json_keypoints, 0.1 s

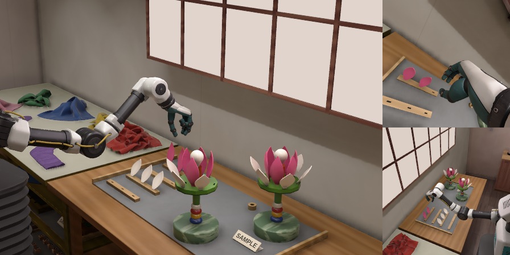R 705 -336 197, 1 -6 -100, 98 -21 2, 23, tips 15 28 124, 24 66 125, 6 66 125, -10 40 66, -21 39 60. Base. Camera -710 -1741 915, 68 65 -33, 69 -72 1
{"arm": {"points": [704.5, -329.2, 316.4, 684.3, -331.7, 196.2, 726.3, -340.8, 197.0], "thumb": [15.3, 27.9, 124.0], "index": [24.2, 65.9, 125.1], "middle": [6.1, 65.9, 125.2], "ring": [-9.8, 40.1, 65.9], "little": [-21.0, 39.4, 59.6]}, "base": [0.0, 0.0, 0.000]}

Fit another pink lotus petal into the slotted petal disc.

{"arm": {"points": [728.7, -283.3, 294.5, 710.1, -282.6, 174.0, 752.5, -290.0, 175.1], "thumb": [15.1, 27.8, 124.5], "middle": [6.2, 65.9, 125.0], "ring": [-9.9, 40.1, 65.7], "little": [-20.8, 39.4, 59.7]}}
